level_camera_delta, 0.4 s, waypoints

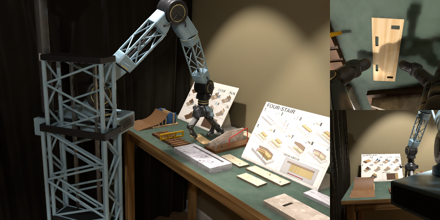R 213 628 1902, 0 100 0, 93 0 37, 57, tips 0 -42 165, 30 122 159, 0 39 167, -30 122 159. Camera 1505, 0 25 97, 100 -1 0

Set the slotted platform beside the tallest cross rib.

R502514500499501501496t500502498i500502498m500497498r500502498
